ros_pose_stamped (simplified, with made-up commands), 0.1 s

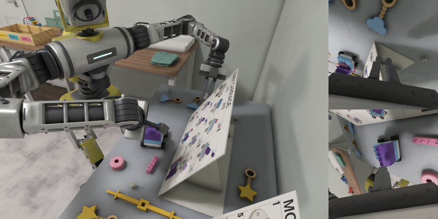R 354 -28 133, -37 53 -76, 44 -63 -64, 0. L 371 320 106, 13 -43 -89, 81 56 -15, 14. Base. Camera 744 -332 574, -55 57 -61, 72 70 0
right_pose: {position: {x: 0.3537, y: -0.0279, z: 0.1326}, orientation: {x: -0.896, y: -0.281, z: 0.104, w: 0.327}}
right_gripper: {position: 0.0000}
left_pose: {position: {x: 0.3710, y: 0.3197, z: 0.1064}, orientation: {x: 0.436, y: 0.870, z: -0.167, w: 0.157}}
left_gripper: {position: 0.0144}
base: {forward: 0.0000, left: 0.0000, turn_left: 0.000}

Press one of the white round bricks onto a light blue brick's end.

right_pose: {position: {x: 0.3522, y: 0.0049, z: 0.1315}, orientation: {x: -0.872, y: -0.274, z: 0.121, w: 0.386}}
left_pose: {position: {x: 0.3503, y: 0.2711, z: 0.1123}, orientation: {x: 0.467, y: 0.853, z: -0.172, w: 0.157}}
left_gripper: {position: 0.0000}
base: {forward: -0.0002, left: 0.0000, turn_left: 0.000}
